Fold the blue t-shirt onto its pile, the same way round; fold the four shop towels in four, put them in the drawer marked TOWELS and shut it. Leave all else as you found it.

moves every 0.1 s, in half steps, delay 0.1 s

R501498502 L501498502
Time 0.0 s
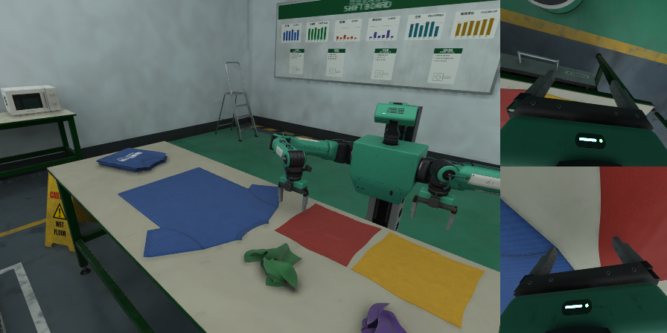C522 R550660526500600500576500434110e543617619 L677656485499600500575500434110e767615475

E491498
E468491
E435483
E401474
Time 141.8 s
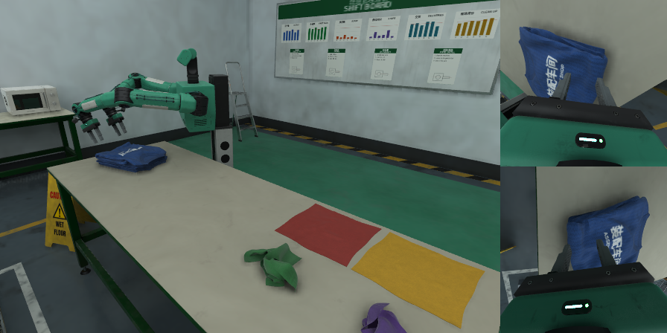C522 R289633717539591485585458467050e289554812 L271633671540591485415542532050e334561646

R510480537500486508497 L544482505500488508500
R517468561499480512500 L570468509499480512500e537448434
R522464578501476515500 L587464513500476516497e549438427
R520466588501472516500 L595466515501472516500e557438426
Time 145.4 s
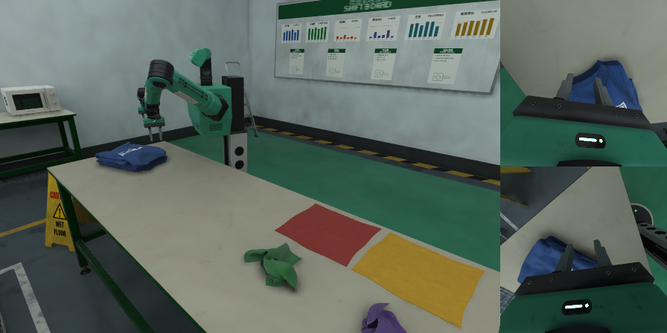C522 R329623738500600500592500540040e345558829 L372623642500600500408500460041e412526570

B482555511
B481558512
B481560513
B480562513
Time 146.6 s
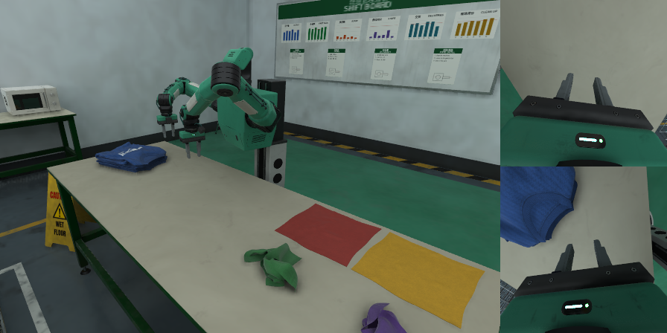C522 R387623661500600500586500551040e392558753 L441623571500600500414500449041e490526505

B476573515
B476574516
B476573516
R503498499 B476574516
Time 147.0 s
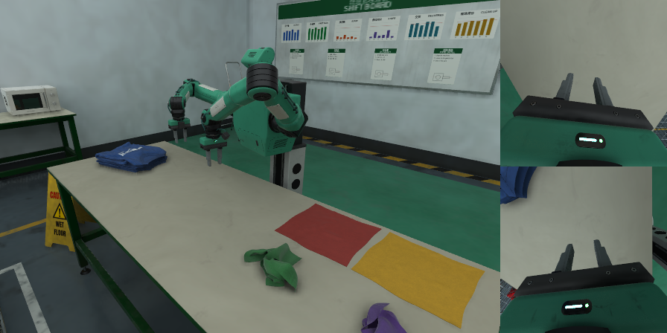C522 R415623630500600500583500555040e412558726 L474623543500600500417500445041e522525482

B476574515
B476573515
B476573515
B477571515
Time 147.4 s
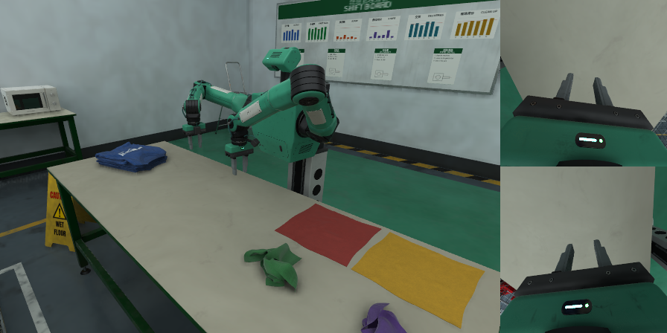C522 R437623607500600500581500559040e434558700 L500623523500600500419500441041e554526461

B477570515
B477570515
B478569514
B478567514
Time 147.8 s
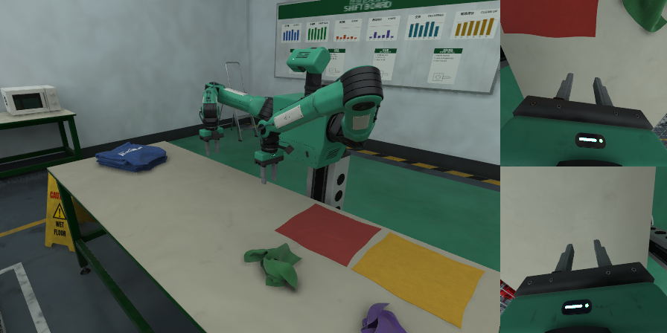C522 R463623584500600500578500562040e455558676 L529623502500600500422500438041e586526443

B478565514
B479563514
B480561513
B481559512
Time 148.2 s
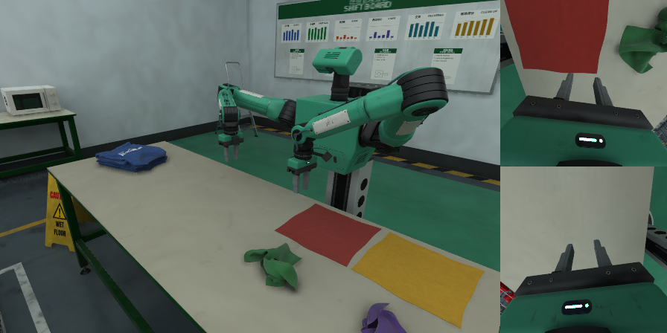C522 R490623561500600500576500566040e476558655 L560623482500600500425500434041e616526427

B482557511
B483555512
B483552511
B484549510
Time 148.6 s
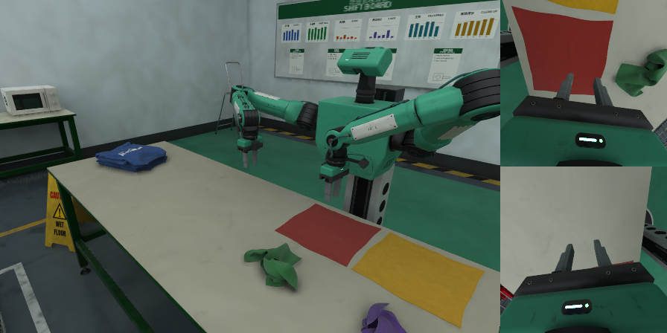C522 R511623544500600501573500568040e494558637 L583623467500600500427500432041e642526415

B485546510
B486543509
B488539508
B489537508
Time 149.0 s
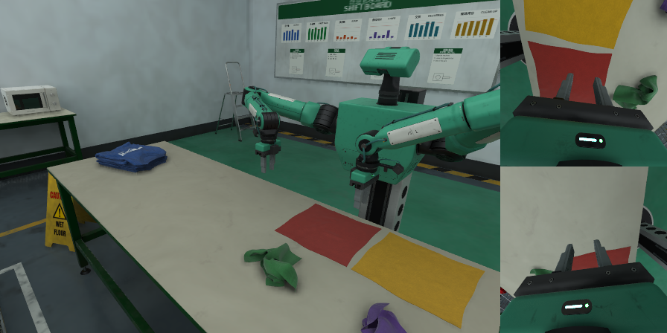C522 R526623533500600500572500570040e509558624 L600623458500600500428500430041e663526405

B489534507
B490530506
B491526506
B493523505
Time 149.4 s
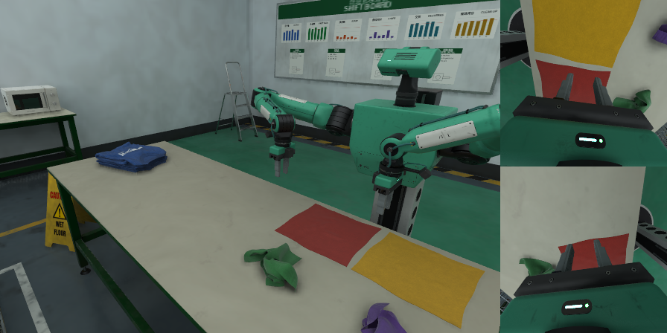C522 R540623523500600500570500571040e520558615 L616623450500600500430500429041e678526399

B494520504
B495516503
B496512503
B497509502
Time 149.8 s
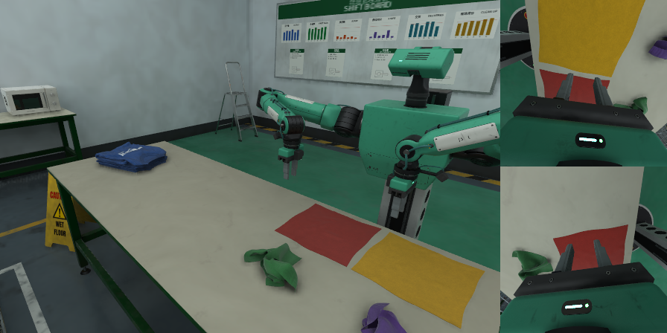C522 R546623519500600500570500572040e526558610 L622623447500600500431500428041e686526396

hold
hold
hold
hold
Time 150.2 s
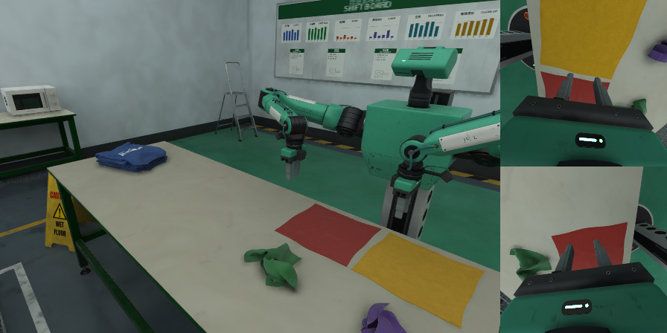C522 R546623519500600500569500572040e527558609 L623623446500600500431500428041e687526395

hold
hold
E505502
E519509
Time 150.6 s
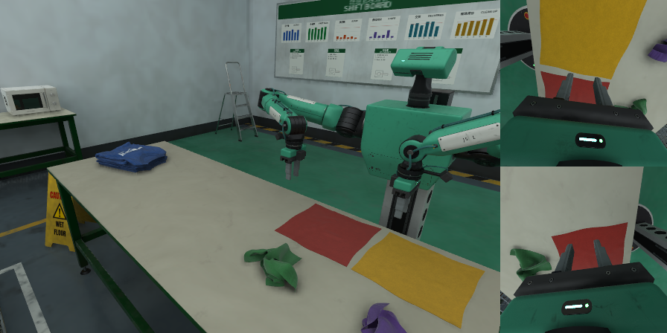C522 R546623519500600500569500572040e527558609 L623623446500600500431500428041e687526395

E532516
E533517
hold
hold
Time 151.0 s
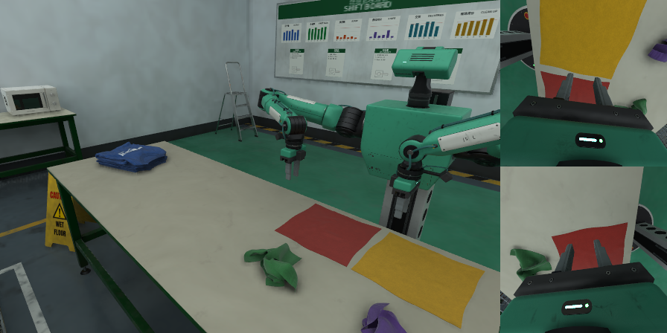C522 R546623519500600500569500572040e527558609 L623623446500600500431500428041e687526395

hold
hold
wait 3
R509508497 L494508511
R513520493 L484520524
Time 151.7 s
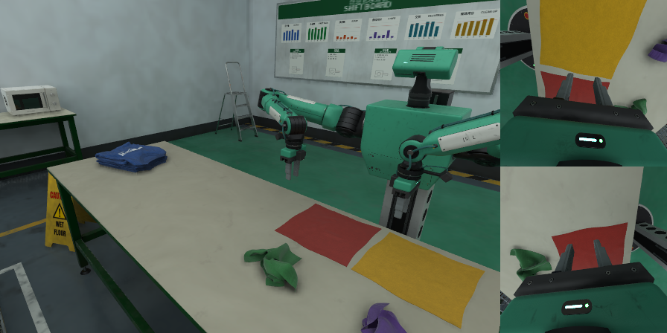C522 R547623518500600500569500572040e527558609 L622623447500600500431500428041e686526396

R519534491 L471534536
R521544488500498500500 L465544545500498500500
R523550486 L465550547e415518524
R523552489e484520469 L468554545e417522526
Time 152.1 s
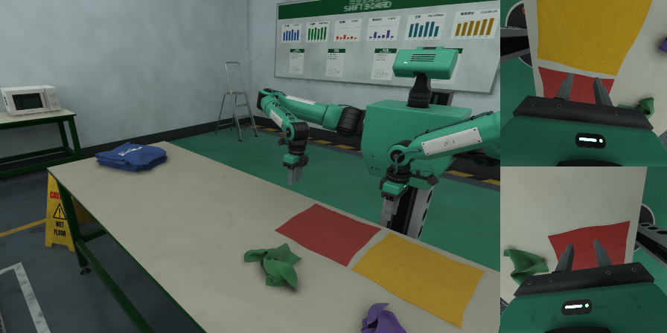C522 R550633516500600501569499573040e524559602 L615632456500600500431500427041e669529400

R521554491499498501500e485526467 L471556542
R521554491 L474556539500498503500
R520556492 L477558536
R519558493 L478560532
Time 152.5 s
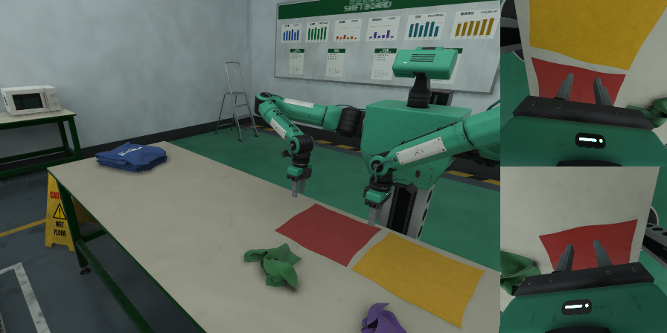C522 R554643514500600500568500573040e521563596 L609643463500600500432500427041e653536405

R514556495 L481560529
R513552496 L484554524
R510540499e493528484 L491544517e466532513
R507528499e496528493 L495530513e476520512
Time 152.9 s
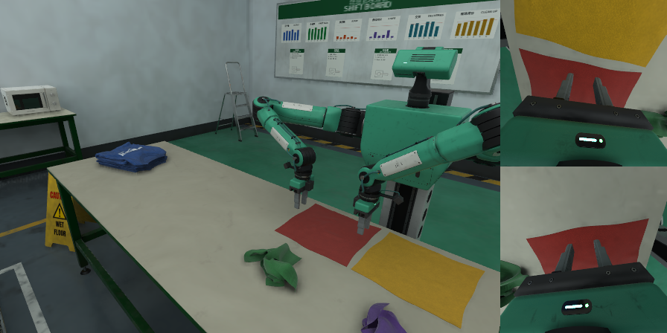C522 R557655513500600500568500573040e519568591 L605656469500600500432500427041e643544409

R506514500 L498514507
L501504501
hold
hold
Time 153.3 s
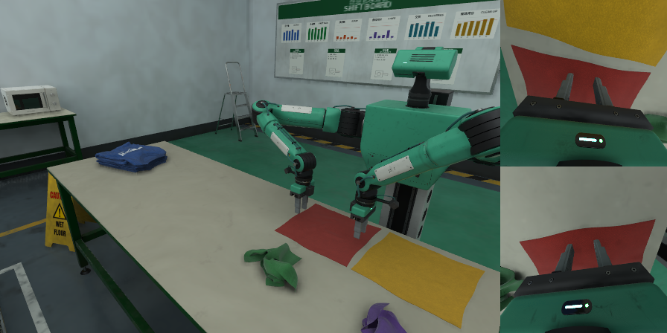C522 R557658513500600500568500573040e519570590 L604659470500600500432500427041e642545410

hold
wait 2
L501498499
hold
hold
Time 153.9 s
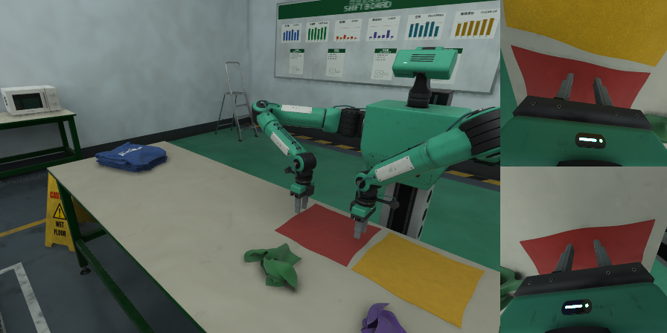C522 R557658513500600500568500573040e519570590 L604659469500600500432500427041e642545410

hold
R503502500 L503504500
R503508500 L501510499
R503514500 L501516499
R503518500 L501518499500502500500
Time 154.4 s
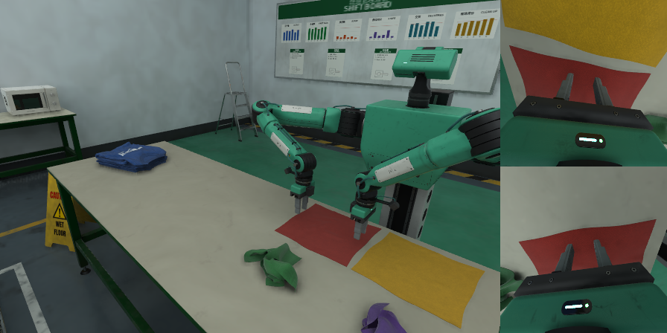C522 R557660513500600500568500573040e518571590 L604661469500600500432500427041e641547409

R503520500500502500500 L501520499
R503520500 L501520499
R503518500 L500520497
R504516502 L500516497
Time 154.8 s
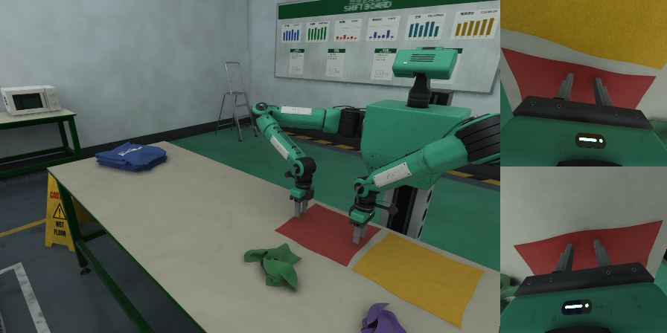C522 R557665513500600500569500573040e518573588 L603666469500600500431500427041e640550409

R503512503 L501512499500502500500
R501508501500502500500 L503508500
R503504500 L503504500
L503504500500500500497
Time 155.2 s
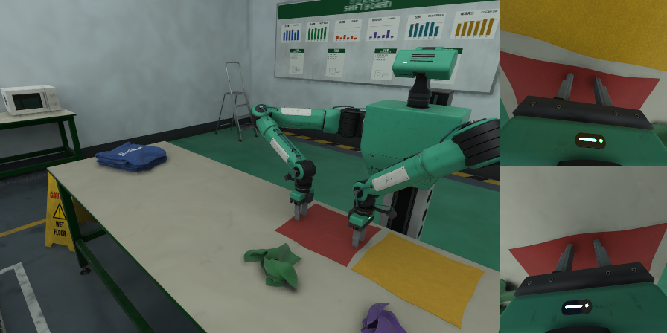C522 R557667513500600500569500572040e518574588 L603667469500600500431500428041e639552409

L503504500500500500509
hold
hold
hold
R503500500500500500492 L503502500501500501493
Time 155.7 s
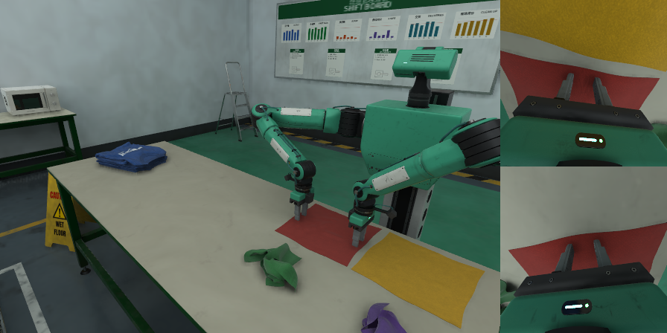C522 R557667513500600500569500572040e518574588 L603667469500600500431500428040e639552410

hold
L503502500500500500500
hold
R501500501500500500495 L503502500500500500495
